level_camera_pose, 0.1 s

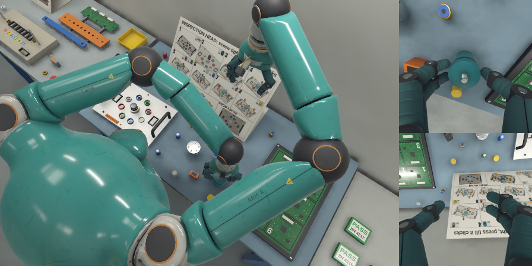R 149 576 431, 0 100 0, -81 0 59, 66, tips 0 -42 146, 12 41 147, -12 41 146. L 92 845 238, 0 100 0, 97 0 -24, 47, tips 0 33 145, 12 -32 146, -12 -32 146. Base. Camera 897, 2 90 43, 100 -2 0
R537644358500600500419500559066t500500500i500500500m500500500 L523711309500600500597500476047t500500500i500500500m500500500 B500500500

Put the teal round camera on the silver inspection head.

L523712309500600500597500476027t500498500i500502500m500502500
